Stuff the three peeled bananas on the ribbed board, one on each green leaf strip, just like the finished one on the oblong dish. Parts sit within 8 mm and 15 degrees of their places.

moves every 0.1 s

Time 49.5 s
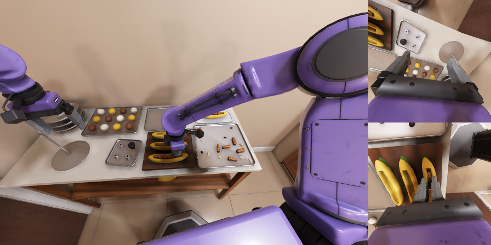C549 R490631317500600500516500401013e552523294 L396588318500600500402500479094e411512238

R499516500
R499521500
R500520500
R500514500
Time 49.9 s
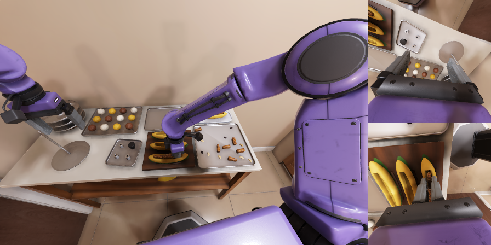C549 R490636317500600500516500401013e549525295 L396588318500600500402500479094e411512238

R500508500500500500515
hold
hold
hold
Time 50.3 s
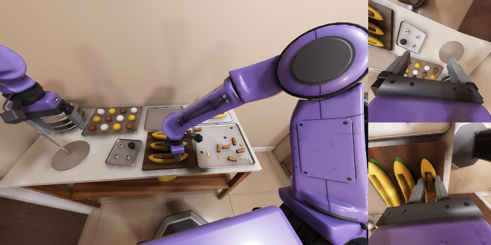C549 R490638317500600500516500401028e548526296 L396588318500600500402500479094e411512238

hold
hold
R500495500
R501491500
R506491500
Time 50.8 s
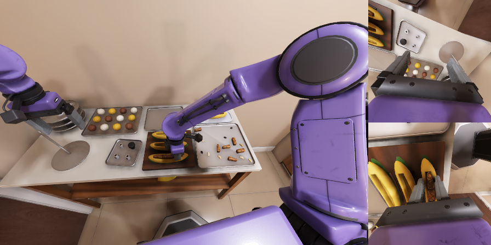C549 R490637317500600500516500401028e548525296 L396588318500600500402500479094e411512238

R514494501
R532498504
R551499508
R570500510
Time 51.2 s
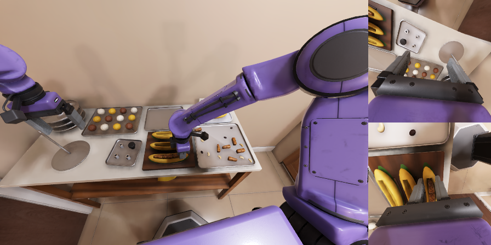C549 R498636318500600500516500401028e555523294 L396589318500600500402500479094e412512238

R582500511e566498488
R588500512500499499500e572502483
R590500512
R591501512
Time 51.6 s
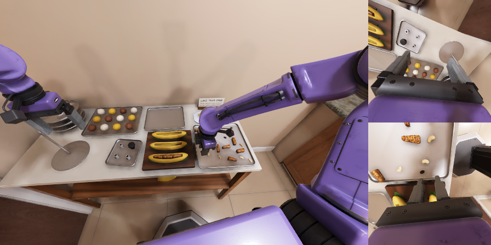C549 R524635322499600500517500401028e577523289 L396588318500600500402500479094e411512238

R591501512
R591501512
R589503511
R580510510500499499500e538513472
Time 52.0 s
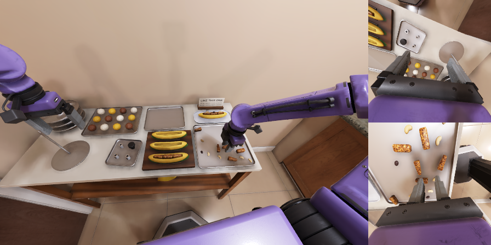C549 R552636326499600500517500401028e597527278 L396588318500600500402500479094e411512238

R567517508e521508484
R546520506
R528519504
R514513502
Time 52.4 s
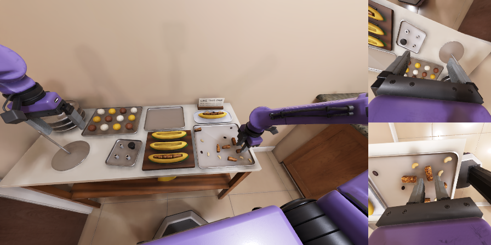C549 R569641328499600500518500402028e603530274 L396589318500600500402500479094e411512238

R506507501
hold
hold
hold
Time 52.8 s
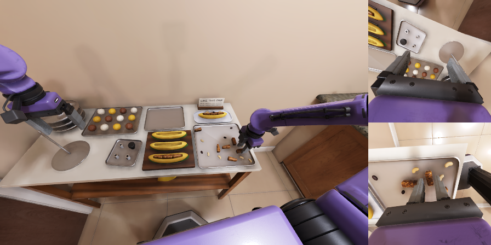C549 R571643328500600500518500402028e603531275 L396589318500600500402500479094e411512238

R500505501
R499509501
R499512501500499500500
R499511500
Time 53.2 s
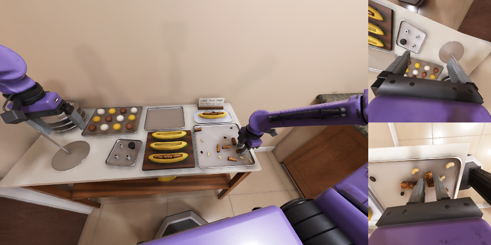C549 R571646328500600500518500402028e603532277 L396589318500600500402500479094e411512238

R500508500
hold
hold
hold
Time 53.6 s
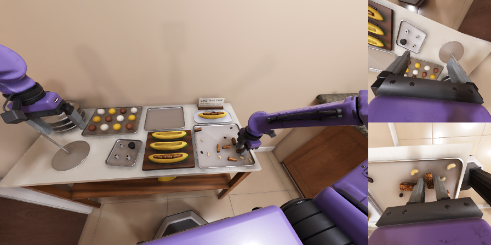C549 R571647328500600500519500402028e603532278 L396589318500600500402500479094e411512238

R500500500500500500485
hold
hold
hold
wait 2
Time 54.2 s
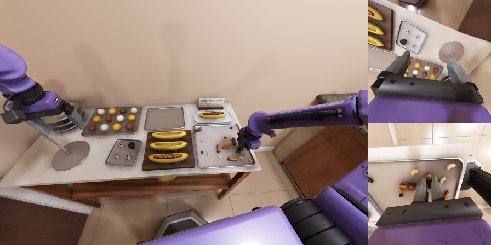C549 R571647328500600500519500402014e603532278 L396589318500600500402500479094e411512238

R500491500
R497481500
R488466501500501500500
R474457501e468467488
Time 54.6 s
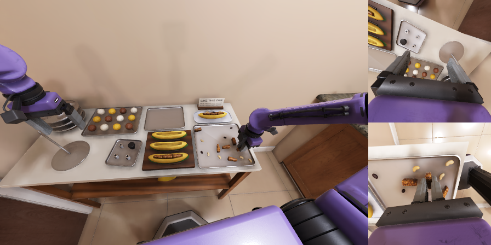C549 R569641328500600500518500402014e602530276 L396589318500600500402500479094e411512238

R453460502500502500500e451463499
R435470503500503499500e442467511
R420484503499504500500e442480523
R413493504499504500500e442489529
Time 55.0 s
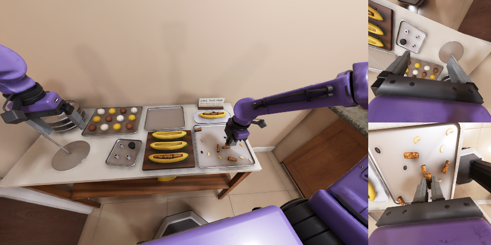C549 R550631330501600500515500401014e587520277 L396589318500600500402500479094e412512238

R410498504499504501500
R408500503500504501500
R407501503500504501500
R407501503500504501500
